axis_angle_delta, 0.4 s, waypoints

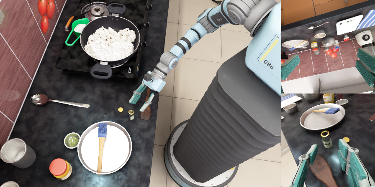R 356 -309 62, 81 18 -56, 9 -98 -17, 48. L 527 237 224, 61 -62 -50, 78 59 21, 120. Camera 662 38 999, -32 -36 -88, -79 61 4

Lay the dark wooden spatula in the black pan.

right position: -6.4 -3.8 3.3; rotation: 0.84 0.00 -0.55 25.0
left position: 0.0 0.0 0.0; rotation: 0.69 0.03 0.72 0.1
